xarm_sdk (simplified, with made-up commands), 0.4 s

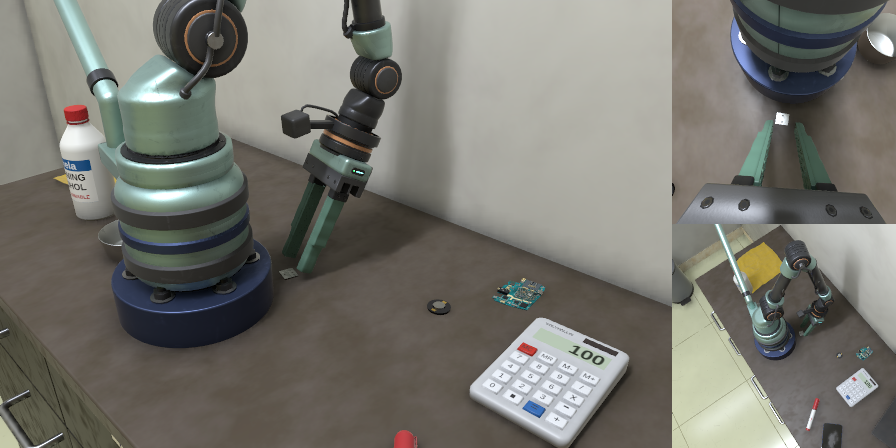R 131 -11 885, -46 4 -89, 6 100 2, 31. Camera -177 -571 1262, 48 74 -47, 83 -55 -2
arm.set_servo_cartesian([131.0, -11.4, 884.6, 179.0, -27.5, 177.2])
arm.set_gripper_position(329)

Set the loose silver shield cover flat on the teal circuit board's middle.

arm.set_servo_cartesian([115.6, -13.1, 882.5, 179.5, -30.9, 174.9])
